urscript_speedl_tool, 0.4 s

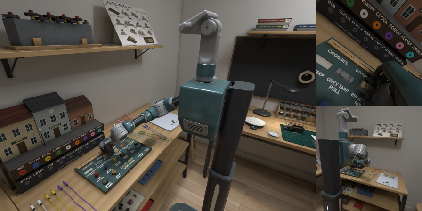R -288 650 722, 0 100 0, -85 0 53, 4, tips 17 33 106, 18 59 108, 7 45 63, -10 42 56, -22 41 52. Base. Camera 680, 1 40 91, 100 -2 0

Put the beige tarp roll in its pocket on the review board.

speedl(in_tool([0.001, -0.001, 0.014, 0.00, 0.00, 0.00]), a=5)
rq_move(255)
set_thumb([0.000, 0.000, 0.000])
set_index([0.000, 0.000, 0.000])
set_middle([0.000, 0.000, 0.000])
set_ring([0.000, 0.000, 0.000])
set_little([0.000, 0.000, 0.000])
set_base([0.000, 0.000, 0.000])
